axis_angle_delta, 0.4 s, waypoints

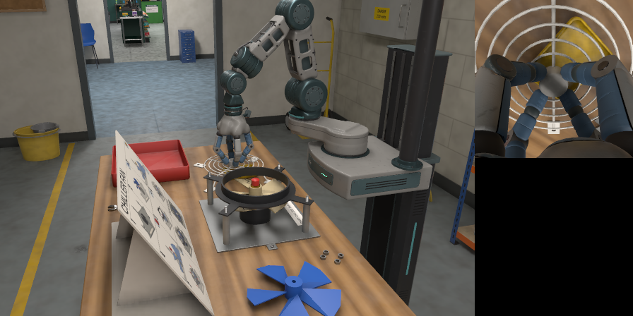R 415 -104 57, 0 0 -100, 0 100 0, 30, tips 0 -25 157, 25 0 157, 0 24 157, -25 0 157. Base. Camera 723 1159 597, -23 -90 -38, -97 25 -1

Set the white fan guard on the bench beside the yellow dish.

position: 0.0 -0.1 -0.1; rotation: -0.33 0.54 0.78 0.3; gripper: 5.7; thumb: 0.0 -1.3 0.0; index: 1.4 0.0 0.0; middle: 0.0 1.4 0.0; ring: -1.4 0.0 0.0
base: 0.0 0.0 0.1
